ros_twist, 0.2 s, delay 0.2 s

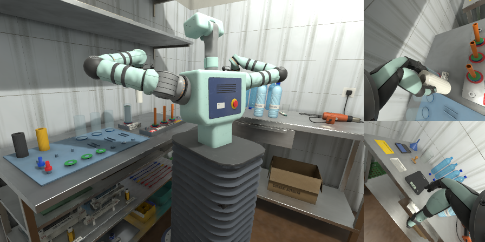R 270 -505 314, 0 -1 -100, 50 -87 1, 81, tips 13 -10 103, 18 89 104, 3 90 105. L 492 151 300, 0 0 -100, -97 26 0, 33, tips 14 -14 104, 21 -59 105, 6 -60 105. Base. Camera -540 632 393, 75 -61 -26, -62 -78 3

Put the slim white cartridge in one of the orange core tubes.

right_twist: {linear: {x: 0.000, y: -0.002, z: -0.001}, angular: {x: 0.00, y: 0.00, z: 0.00}}
right_gripper: {position: 0.081}
right_thumb: {thumb_x: 0.000, thumb_y: 0.000, thumb_z: 0.000}
right_index: {index_x: 0.000, index_y: 0.000, index_z: 0.000}
right_middle: {middle_x: 0.000, middle_y: 0.000, middle_z: 0.000}
left_twist: {linear: {x: -0.017, y: -0.198, z: 0.009}, angular: {x: 0.02, y: -0.03, z: -0.14}}
left_gripper: {position: 0.018}
left_thumb: {thumb_x: 0.000, thumb_y: 0.000, thumb_z: 0.000}
left_index: {index_x: 0.000, index_y: 0.000, index_z: 0.000}
left_middle: {middle_x: 0.000, middle_y: 0.000, middle_z: 0.000}
cmd_vel: {linear: {x: 0.000, y: 0.000}, angular: {z: 0.00}}
